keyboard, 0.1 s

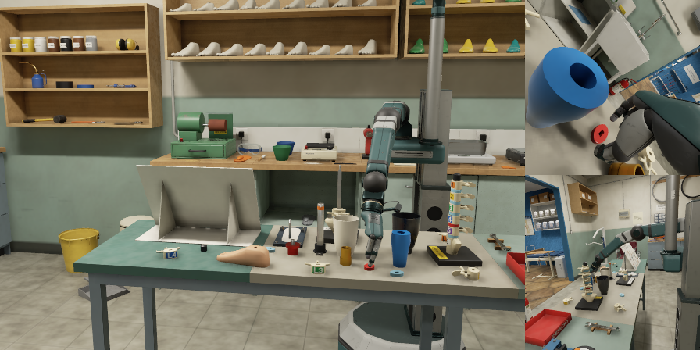R 319 514 1412, -15 99 2, -14 0 -99, 33, tips 15 14 124, 15 80 125, 6 44 74. Base. Camera 546, 0 18 98, 100 0 0

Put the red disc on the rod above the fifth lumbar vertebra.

> d1 f5 q2 j1
